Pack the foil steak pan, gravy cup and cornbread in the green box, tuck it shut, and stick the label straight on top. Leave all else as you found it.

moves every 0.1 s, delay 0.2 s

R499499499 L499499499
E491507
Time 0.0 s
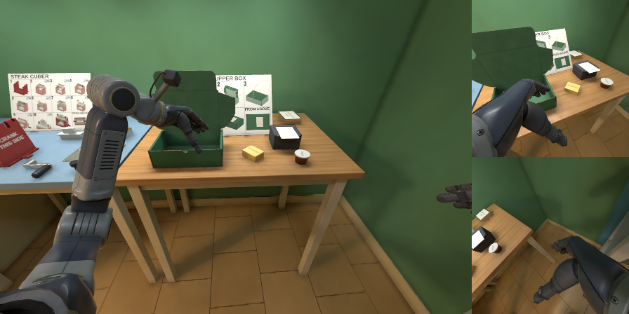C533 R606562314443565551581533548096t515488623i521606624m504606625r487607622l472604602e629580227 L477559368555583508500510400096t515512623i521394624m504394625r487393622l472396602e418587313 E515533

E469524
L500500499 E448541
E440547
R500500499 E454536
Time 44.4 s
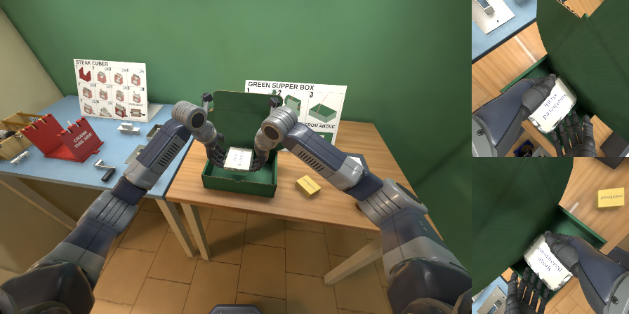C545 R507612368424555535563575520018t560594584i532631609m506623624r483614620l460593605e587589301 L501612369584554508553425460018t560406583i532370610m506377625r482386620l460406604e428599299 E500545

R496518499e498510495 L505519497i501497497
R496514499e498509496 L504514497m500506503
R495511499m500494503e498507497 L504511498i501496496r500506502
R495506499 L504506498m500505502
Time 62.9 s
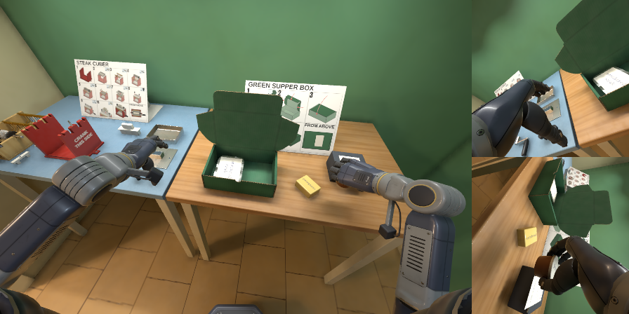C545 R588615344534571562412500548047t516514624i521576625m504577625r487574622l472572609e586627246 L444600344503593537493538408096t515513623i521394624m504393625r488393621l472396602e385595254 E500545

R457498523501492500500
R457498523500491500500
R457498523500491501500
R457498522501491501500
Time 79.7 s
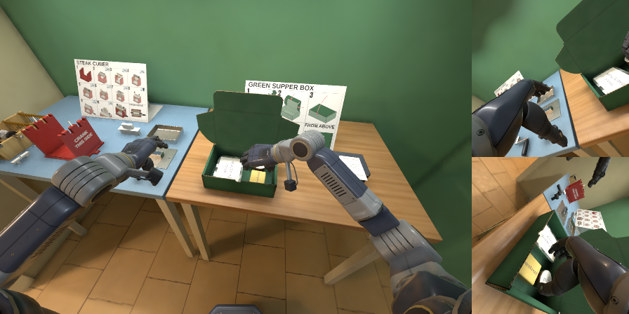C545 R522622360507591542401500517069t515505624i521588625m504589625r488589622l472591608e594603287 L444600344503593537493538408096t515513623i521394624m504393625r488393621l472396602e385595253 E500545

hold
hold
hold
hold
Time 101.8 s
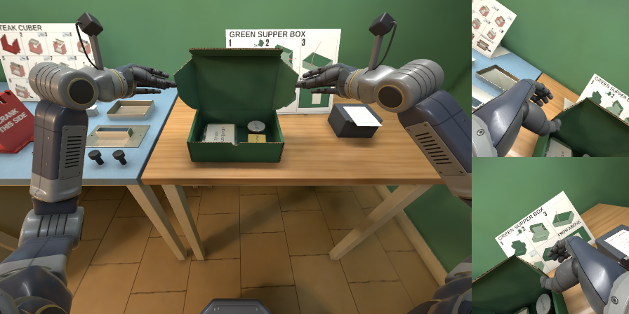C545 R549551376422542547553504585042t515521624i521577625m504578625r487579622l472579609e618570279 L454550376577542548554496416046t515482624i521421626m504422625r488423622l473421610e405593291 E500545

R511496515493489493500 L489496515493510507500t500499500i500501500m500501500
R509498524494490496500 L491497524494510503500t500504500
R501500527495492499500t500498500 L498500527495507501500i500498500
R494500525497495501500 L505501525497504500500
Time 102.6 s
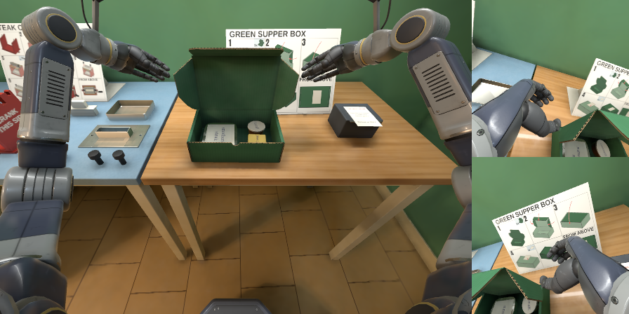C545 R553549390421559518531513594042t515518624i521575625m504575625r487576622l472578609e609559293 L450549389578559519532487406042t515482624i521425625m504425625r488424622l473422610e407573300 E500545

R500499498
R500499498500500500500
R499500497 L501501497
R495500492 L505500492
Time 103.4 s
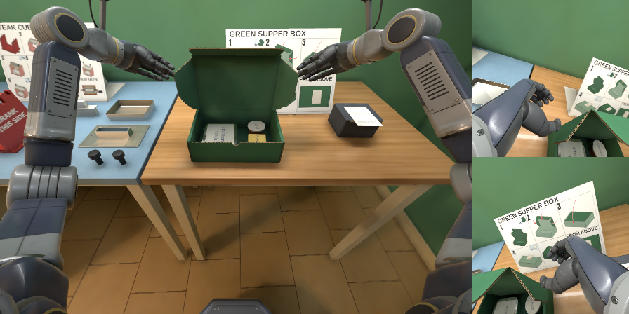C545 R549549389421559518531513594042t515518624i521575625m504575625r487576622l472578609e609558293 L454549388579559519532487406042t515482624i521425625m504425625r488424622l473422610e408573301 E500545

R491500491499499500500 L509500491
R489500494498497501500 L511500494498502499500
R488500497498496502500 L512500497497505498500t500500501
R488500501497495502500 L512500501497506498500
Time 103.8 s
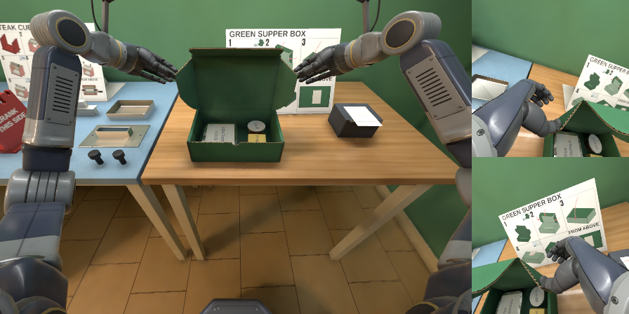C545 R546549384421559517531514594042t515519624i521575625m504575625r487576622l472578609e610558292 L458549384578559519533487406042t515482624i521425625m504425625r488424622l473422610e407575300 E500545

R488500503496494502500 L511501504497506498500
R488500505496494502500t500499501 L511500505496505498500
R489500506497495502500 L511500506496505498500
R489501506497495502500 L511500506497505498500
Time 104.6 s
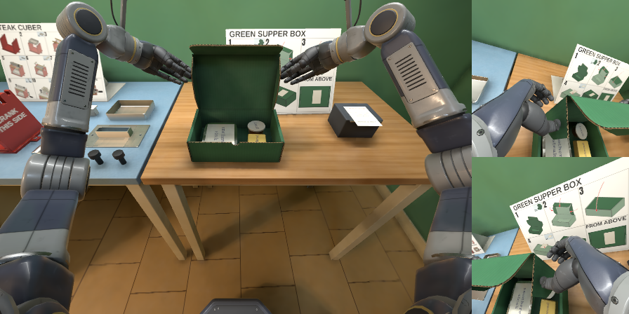C545 R536550387417555499515525596043t514517625i521575625m504575625r487576622l472578609e601557300 L467550387583555500517476404042t514482625i521425625m504425625r488424622l473422610e415570306 E500545

R487500499499499500500 L513500500
R492500499 L508500499
Rt503500500 Lt503500500
hold
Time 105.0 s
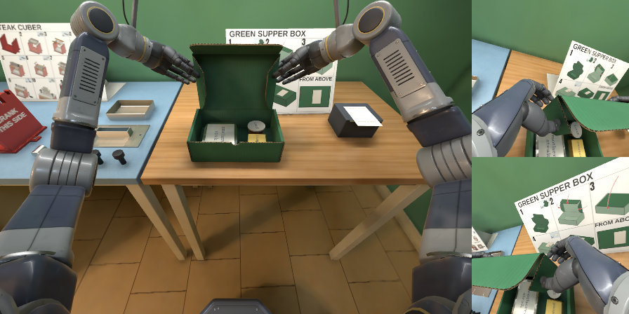C545 R530550388416555496512526596042t514518625i521575625m504575625r487576622l472578609e598556302 L473550388584554497514474405041t514481624i521425625m504425625r488424622l473422610e418569307 E500545

L500499499
R499499497502500500500 L500499497501500500500
R500500489506501500500 L500500490506501500500t502501501
R500501482511501500500 L500502483511501500500
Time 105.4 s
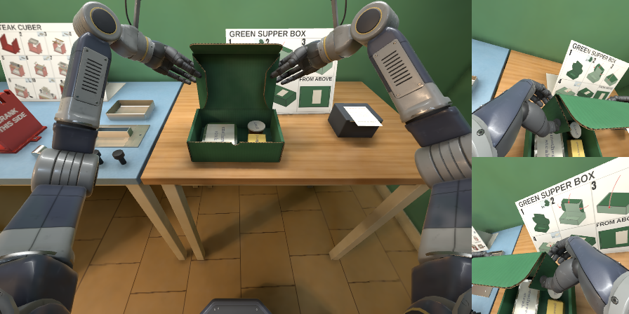C545 R529550388416555496512526596042t515519624i521575625m504575625r487576622l472578609e598556302 L474550387584554498514474404041t515481624i521425625m504425625r488424622l473422610e418569307 E500545

R500503479515501500500 L501503479515500500500
R500504479516500500500 L501504479517500500500e488532483
R500506480517500500500 L501506480517500500500
R499507481517500500500 L500507481517500500500
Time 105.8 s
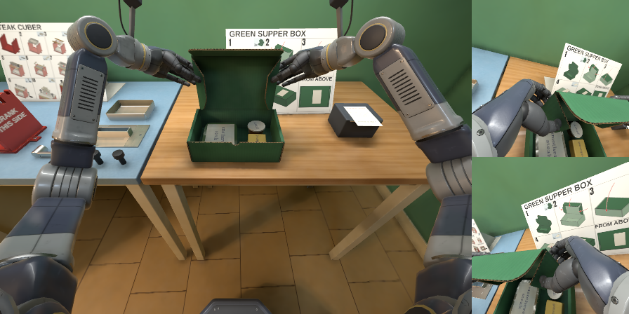C545 R530551382416555505513511598042t516519625i521575625m504575625r487576622l472578609e605563297 L474551382584554505514489402043t516482625i521425625m504424626r488424622l473422610e415579303 E500545

R499509481517500500500e511527480 L501508481517500500500
R500510481517500500500t500499500e509529478 L501510481517500500500t500499500m500502499
R500511482517499500500e504534479 L501511482517501500500m500503499
R499512483517499500500t500500499e501535479 L501512483517501500500r500500499
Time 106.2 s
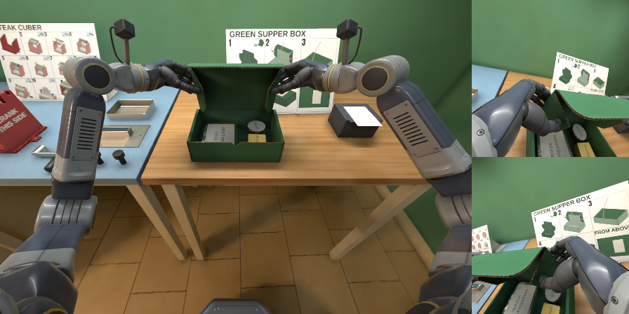C545 R530554375416552519513485598043t516518625i521575625m504577626r487576622l472578609e612575287 L474553374583551520514515402043t516482625i521425625m504423626r488424622l473422610e412593295 E500545

R499513484517500500500t500500499m500497499e498535478 L501513484517500499500t500499500m500504499
R499514485517500501500e495534477 L501514485516500499500
R499513487515500501500r500499500e494531478 L501513487515500500500m500505499
R500511489513500500500i500499500m500498500r500496500l500497500e494524482 L500511489513500500500
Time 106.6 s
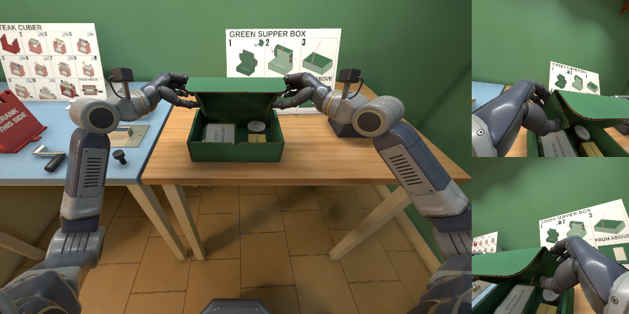C545 R530559368416545532513459591044t515517624i521575625m504577626r487576622l472578609e613590278 L474558368584544533514541410043t515482625i521425625m504423625r487424621l473422610e414609283 E500545

R500506493t501506500i500497499r500494500l500495500 L500506493507500500500
R499502497502500500500t501510499i500495499m500497499l500495500
R499500499r500498499 L500500499m500505499
Rt501505500r500498499
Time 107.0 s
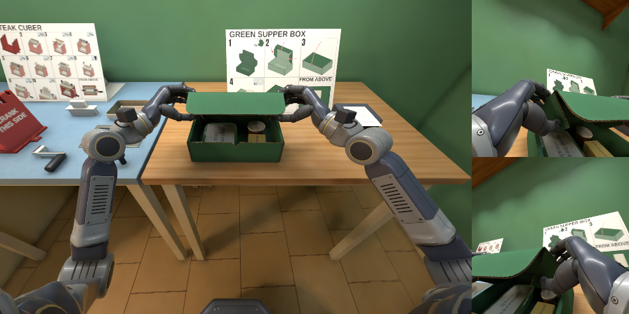C545 R530563364416538540513443581043t515517624i521574625m504577626r487575622l472575609e611600270 L474563364583538540514557419043t515482625i521425625m504423625r488424621l473422610e419619274 E500545

Rt501501500l500498500 Lt501498499
Rt501499501i500499500m500498500r500499500
Lt501497499m500505499
Rt501498500 L494500499t501507500i500491500m500495500r500491501l500491500
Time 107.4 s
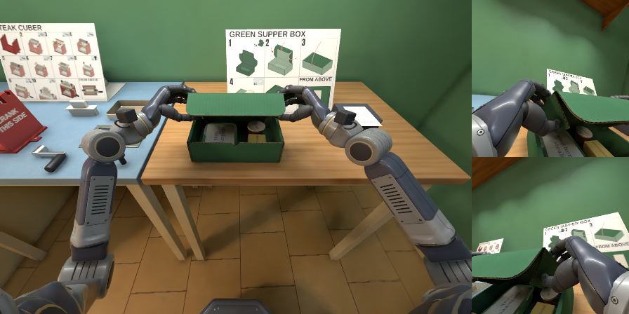C545 R530563364416537540513443581036t515523624i521572625m504576625r487574621l472572609e611600270 L474563364583538540513556419043t515483624i521425625m504424625r488424621l473422610e419619274 E500545

Rt501498500i500500501 L483500499t501511500i500489500m500491500r500489501l500490500
Rt501498500m500499500 L471499499500500500500t502512500m499489500r500491500
L467497498498500502500t501509500m500493500
Rt501498501 L472493497495500505500t501506500
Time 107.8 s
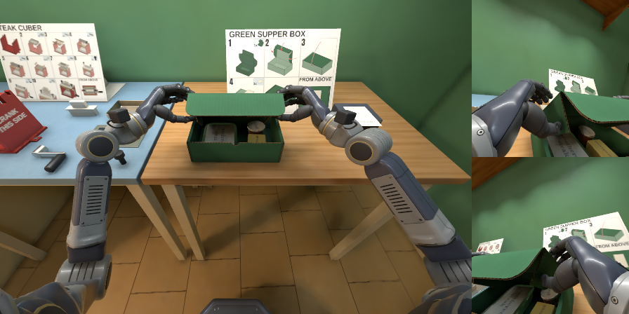C545 R530563364416537540513443581038t514521624i521572625m504576625r487574622l472571609e610600270 L469563364583538540513556418058t515490624i521416625m504418625r487415622l472412610e418619273 E500545

L485489495491500509500t499500500
Ri500500499 L495487494488499511500t499497500l500499500
L500487494487499512500e473462520
L502487494486499513500e476458521
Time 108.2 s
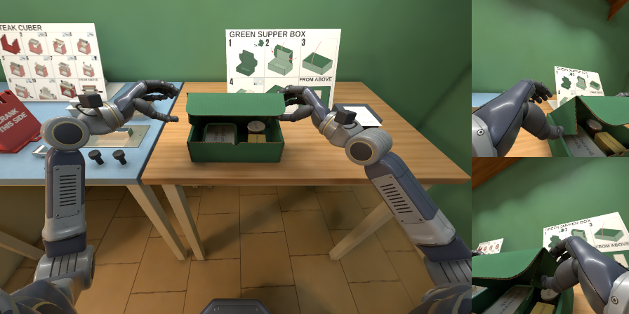C545 R530563364416538540513443581040t514520624i521573626m504576626r487574622l472571609e611600270 L459560362579550535508549413067t515496624i521414625m504413625r487413621l473412609e411613275 E500545

L502488494486499513500e482457522
L502487494487499512500e487457521
L502487494488499512500e490455519
L503488494487499513500
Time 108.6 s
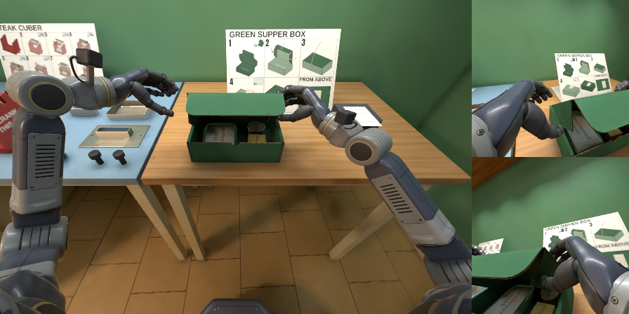C545 R530563364416537540513443581040t514520625i521573625m504576626r487574622l472571609e611600270 L460556360567570524502530405065t515493624i521414625m504413625r487413621l473412609e401595284 E500545

L505488494487499513500
L513489495489499511500
L526492495492500508500
L536495497495500505500
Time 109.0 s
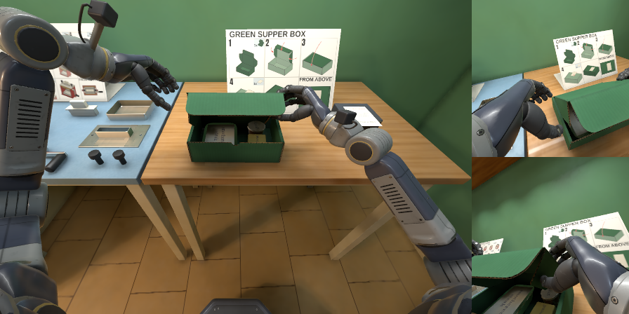C545 R530563364416538540513443581040t514519625i521573625m504576626r487574622l472571609e611600270 L461551357552585510500511401065t515493624i521414625m504413625r487413621l473412609e398575292 E500545

L541497498
L543499499e519489515
L543500499
L541499498
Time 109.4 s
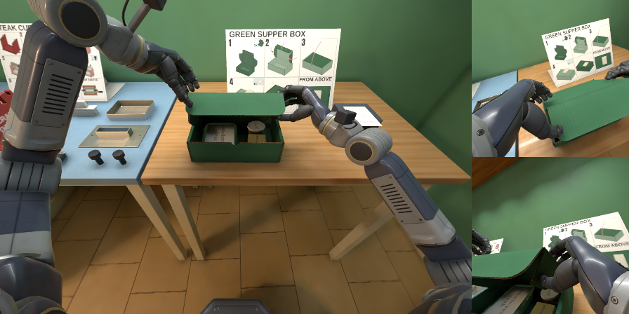C545 R530563364416538540513443581040t514519625i521573625m504576626r487574622l472571609e610600270 L477550356547588504500504400065t515493624i521414625m504413625r487413621l473412609e405564301 E500545

L539499498
L530502498501500500500
L516507496503500500500
L505507495503500499500
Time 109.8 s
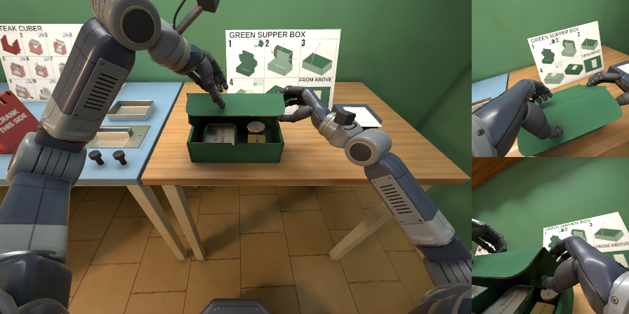C545 R530564364416537540513443581040t514519625i521573625m504576626r487574622l472571609e610600269 L495550356547588504500505400065t515493624i521414625m504413625r487413621l473412609e415560307 E500545

hold
L499501499t500499500
hold
hold
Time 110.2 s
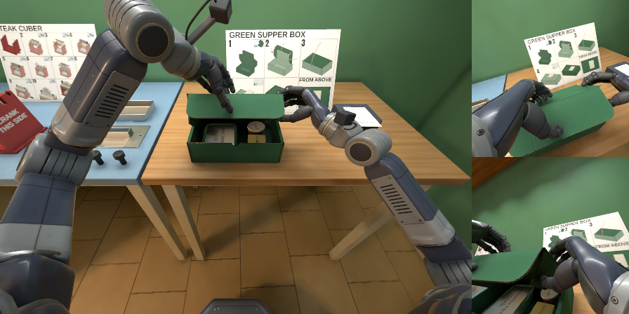C545 R530564364416538540513443581040t514519625i521573625m504576626r487574622l472571609e610600269 L498552355547588507500508400064t515493624i521414625m504413625r487413621l473412609e417562308 E500545

hold
hold
L498500499t500499501
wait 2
L499500499t499499500
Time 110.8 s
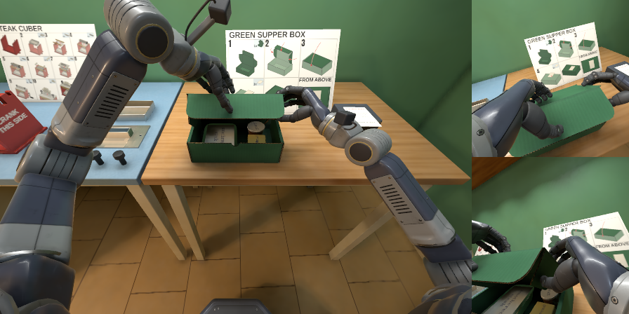C545 R530564364416538540513443581040t514519625i521573625m504576626r487574622l472571609e610600269 L498553355547588507500507400064t516493625i521414625m504413625r488413621l473412609e417562308 E500545

Lt499500500
R501499499 L499501499502500500500t500494500i500505500m500502500r500506500l500506500
R510499499 L499503499508500500500
R522499498 L499504498514500500500r500501500e488511493
R533499498m500498500l500499500 L500505497517500500500t499495499i500503500m500503500r500501500l499502499
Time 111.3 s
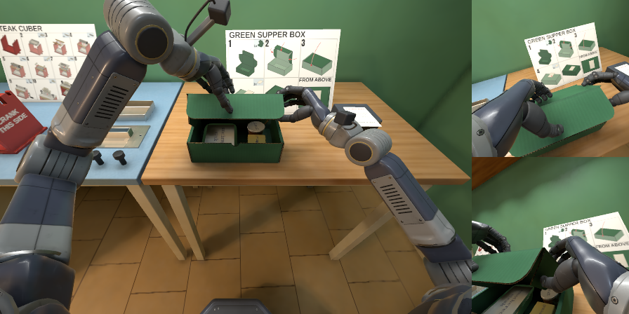C545 R530564364416537539513443581041t514519625i521573625m504576626r487574622l472571609e611600269 L497553355547588507500508400063t516493625i521415625m504414625r488414621l473413610e417563308 E500545

R539498499i500502501m499500500r500502500l500507500 L500506498518500500500t499495499i500503500m500503500r500501500l500503500
R540495500t500499500m500501500 L500507499518500500500t499494499i500505500m500504500l500504500
R537492499i500502500 L499507499518500500500t499492500i500506500m500505500l500504500
R529491499e504498496 L499506500518500499500t499491500i500506500m500505500r500501500l500499500
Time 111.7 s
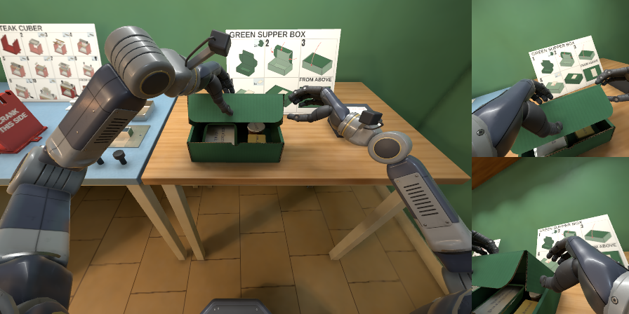C545 R543563364416537540513443581040t515519625i521573625m504574625r487574622l472572609e614599263 L497555356547584528500532405053t516487624i521420625m504417625r488417621l473419609e412568305 E500545

R520493499 L499506500518500499500t499490499i500506500m500505500l499500500e492524488
R509496499 L499507500518500500500t500488498i500507499m500506499r500502500e494523487
R502498500 L500507500518500500500t499494499i500506499r500501500l500499500e495528485
L499510498518500500500t499497499l501500500e497533482
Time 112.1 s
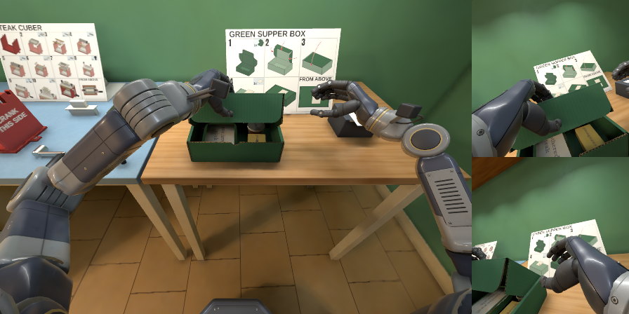C545 R557559364416537540513443581042t515518625i521575625m504576625r487575622l472578609e615599260 L497556357547572552500559419042t516481624i521425625m504423625r488418621l472421609e407580299 E500545

L499513495517500500500m500502500r500501500e499537479
L499516493516500500500l500499500e501540475
L499519491515500500500t499497500i500503500l499499500e503542470
L499520491514500499500e506543465
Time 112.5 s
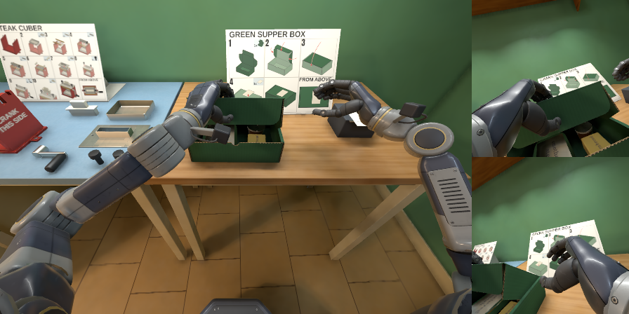C545 R557559364416537540513443581042t515518625i521575625m504576625r487575622l472578609e615599260 L497560356547558567500576434038t517479624i521427625m504426624r488419622l473421609e406591293 E500545

L500519493514500499500t498496500i500504500m500502500r500501500e510542462
L500518494513500500500
L500516496510500500500
L500510498506500500500t499495499i500505499
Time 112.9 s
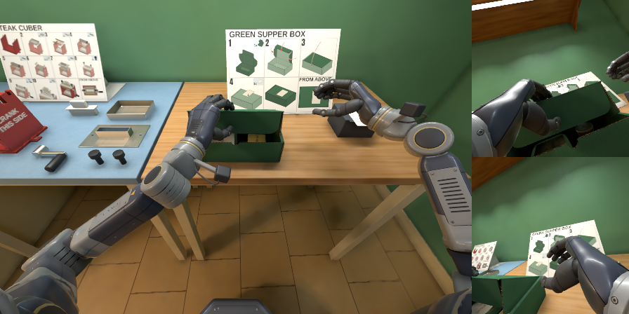C545 R557559364416537540513443581042t515518625i521575625m504576625r487575622l472578609e615599261 L497567353547542578500588453037t517479624i521427625m504426625r488420622l472420609e409609278 E500545

Lt499497500i500504500
Lt499498500i500503500
Lt499499500m500501500
Lt499500500i500502500
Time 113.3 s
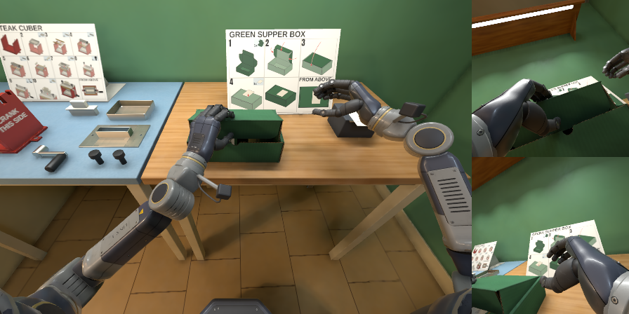C545 R557559364416537540513443581042t515518625i521575625m504576625r487575622l472578609e615599261 L497570351547534581500592461037t516479624i521428625m504427625r488420622l472420609e413618269 E500545

hold
R504500497501502498500t500507500i500496500m500495500r500495500l500495500 L500500500497500500500i500501500
R513500493503506494500 L500500499490500500500t500499500i500500499m500500499
R520500490504509490500i500496500m500495500r500495500l500495500 L500499498485500500500t500501500i500498500m500498500r500498500l500498500
R522500489505510489500t500501500m500499500l500497500 L501499497484500501500t500502500i500497500m500497500r500497500l500497500
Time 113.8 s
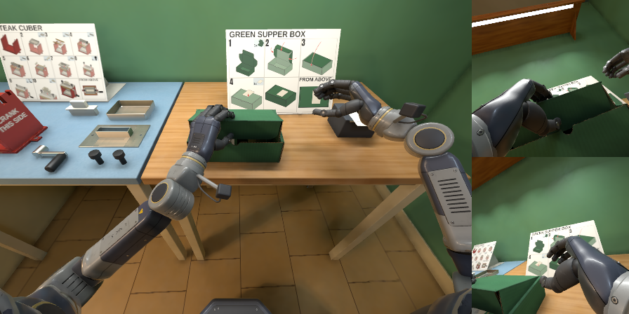C545 R558559364417538541513443581040t515519625i521574625m504575625r487574622l472577609e615599260 L497571351547535581500591460037t516480624i521428626m504427625r488420622l472420609e412617269 E500545

R523501488506510488500t500506499i500498500m500498500 L501499496484500501500t500504500i500496500m500497500r500495500l500496500e493471529
R523502488505510488500t500501500i500498500m500498500 L501500496483500500500t500508500i500491500m500493500r500492500l500493500e496472527
R523501488505510488500t500505499 L501500496483500500500t499511500i500490500m500491500l501495500e499475524
R523500489506510488500t500498500i500499500 L501501495484500501500t499507500i500494500m500492500r500498500l500498500e501477521
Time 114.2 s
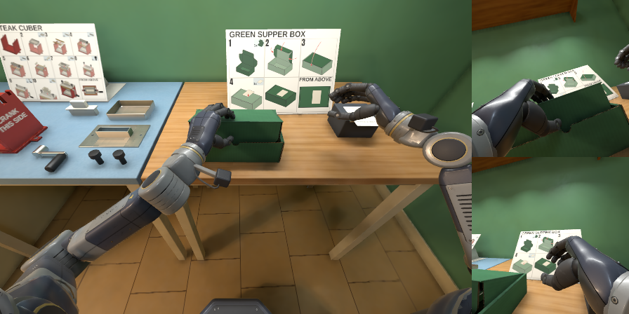C545 R568560360431547555515434574030t515525625i521570625m504570625r487569622l472571609e618599251 L498571350547554570500579439044t516483624i521424626m504423625r488417622l472417609e408606281 E500545

R522501489506510488500e500501480 L500501495484500501500t499502500m500495500r500503500l500502500e502479519
R522502488505510488500 L499502495483500500500e503481516
R522501488505511489500 L500504495486500500500m500501500r500506500e503487511
R522501489506511489500 L500508495492500500500m500503500e501497503
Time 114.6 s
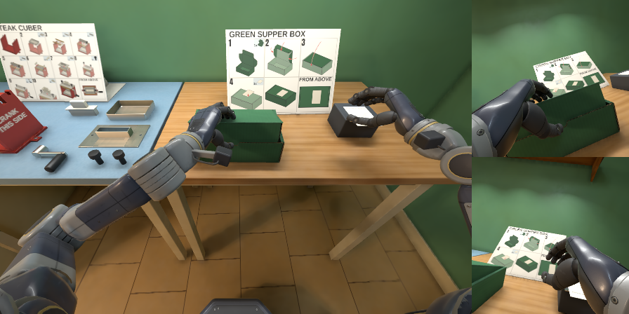C545 R580561356450552569513426566027t515527624i521569625m504568625r487569622l472571609e618599242 L498572347547570554500562421063t515492624i522416626m504412625r488411622l473412610e407596291 E500545

R522502489505510488500 L499510496r500507500
R522502489505510488500 L499512497m500503500r500507500
R522501489506510488500 L499512497r499507500
R522502489506510488500 L499512497
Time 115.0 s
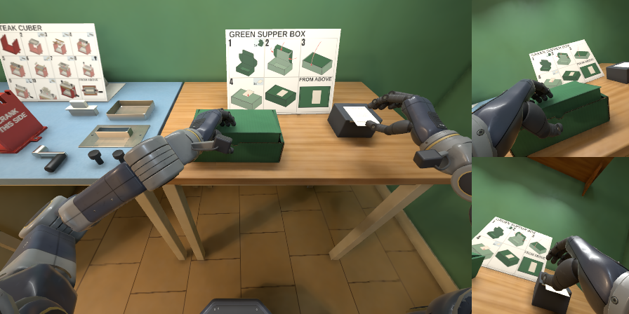C545 R591562352472553580510419557028t515526624i521569625m504568625r487569622l472571609e616602233 L498575345547576544500550414061t515491624i522416626m504414625r488412622l472413609e408594293 E500545

R520502490505509489500e485516494 L499509498r499506500
R517502492504508491500e482520501
R512501495502506494500e486515503
Lr500503499
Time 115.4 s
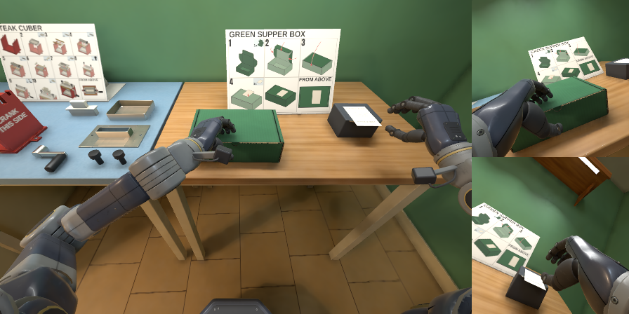C545 R601563348494549587502413549028t515526624i521569625m504568625r487569622l472571609e610608228 L498580345547576544500551414060t515491624i522416626m504416625r487416622l472413609e408598289 E500545

hold
Lr500502500
Lr500501500
hold
R500501500 L500498498t500496500i499504500m500504500r500506500l500504500
R500507506e494508508 L500491492t500488500i499511500m500512500r500512500l500511500
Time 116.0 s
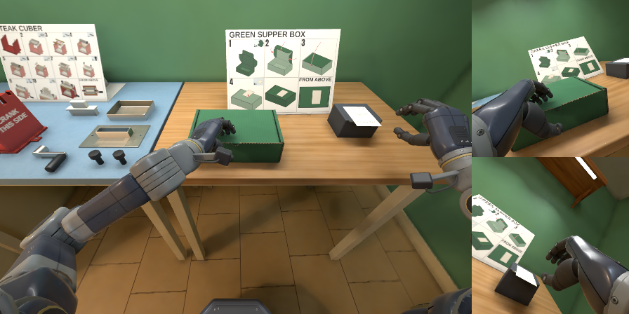C545 R605564347501547588500412547028t515526624i521569625m504568625r487569622l472571609e606612229 L498581345547576545500551414060t515491624i522416626m504416625r487417621l472413609e408598289 E500545

R499514512e488514513 L497482487t500488500i500512500m500512500r500512500l500511500
R499518515e489512511 L486475489503500502500t500489500i500512500m500511500r500505500l500510500
R500517514 L473473493507501505500t500497500i500506500m500505500r500504500l500504500
R499513511 L462478499509501506500t500497500i500503500m500503500l500504500e470491477
